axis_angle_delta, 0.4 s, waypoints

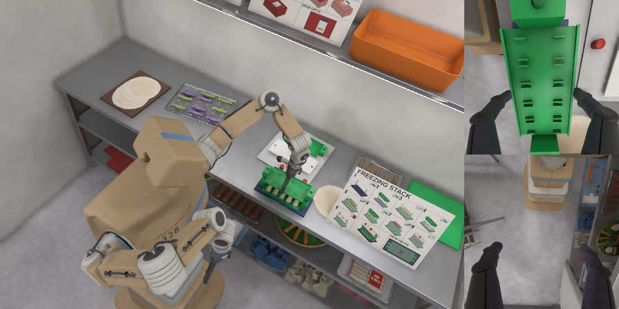R 283 -32 242, 0 0 -100, 0 100 0, 126, tips 0 -74 146, 0 74 147. L 320 515 103, 1 0 -100, 0 100 0, 98, tips 0 59 146, 0 -56 147. Base. Camera 474 -448 1414, -27 57 -78, 84 53 9

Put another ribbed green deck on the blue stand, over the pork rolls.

right position: 0.0 0.0 0.0; rotation: -0.70 0.72 0.02 0.1
left position: 0.0 0.0 -3.9; rotation: 0.00 -1.00 -0.02 0.2; gripper: 8.4; thumb: 0.0 -1.4 0.1; index: 0.0 1.7 0.0
